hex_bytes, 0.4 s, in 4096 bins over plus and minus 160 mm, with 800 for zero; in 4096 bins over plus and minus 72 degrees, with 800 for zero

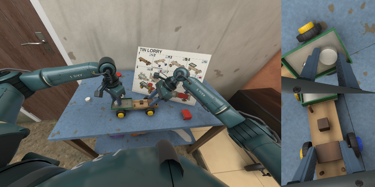R 58 397 352, -61 79 -6, -8 1 100, 42. L -129 388 337, 0 100 0, -79 0 61, 30. Base. Head 13 44. Camera 465, 0 69 72, 100 0 0

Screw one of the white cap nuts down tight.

800800800800800800AAB7FD7FF7FF7FA7FE490A13800800800800800
